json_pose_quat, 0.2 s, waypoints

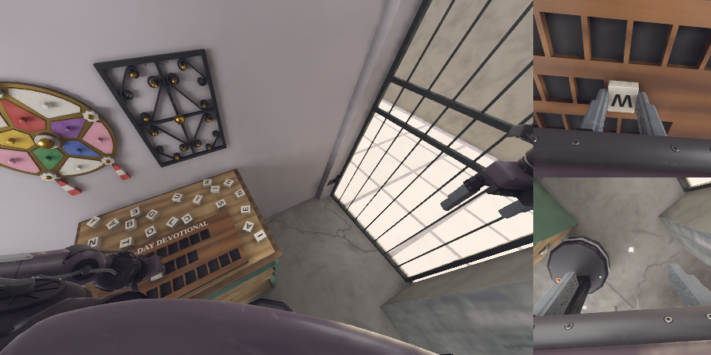R 402 -418 380, 0 0 -100, 0 -100 0, 110. L 211 409 54, 18 12 -98, -58 82 0, 33. Base. Camera 129 12 725, 64 10 -76, 16 -99 0
{"right": {"position": [0.402, -0.418, 0.380], "rotation": [0.000, -1.000, 0.000, 0.001], "gripper": 0.110}, "left": {"position": [0.211, 0.409, 0.054], "rotation": [0.103, -0.301, 0.947, 0.032], "gripper": 0.033}, "base": [0.000, 0.000, 0.000]}

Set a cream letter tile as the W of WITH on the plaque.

{"right": {"position": [0.402, -0.417, 0.380]}, "left": {"position": [0.211, 0.410, 0.053], "rotation": [0.107, -0.305, 0.946, 0.032], "gripper": 0.052}}
